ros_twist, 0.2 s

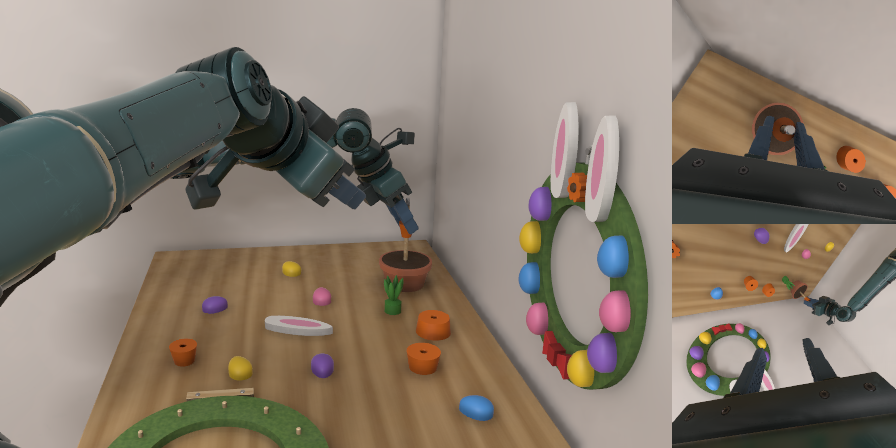R 470 -128 1133, 60 59 -54, -44 81 39, 51. L 723 274 924, 51 2 -86, 7 -100 1, 29. Base. Camera 290 -760 1317, 26 91 -33, 96 -28 0

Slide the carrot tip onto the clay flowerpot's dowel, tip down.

right_twist: {linear: {x: 0.000, y: 0.000, z: 0.000}, angular: {x: 0.00, y: 0.00, z: 0.00}}
right_gripper: {position: 0.051}
left_twist: {linear: {x: -0.001, y: 0.000, z: -0.121}, angular: {x: 0.00, y: 0.00, z: 0.00}}
left_gripper: {position: 0.024}
cmd_vel: {linear: {x: 0.000, y: 0.000}, angular: {z: 0.00}}
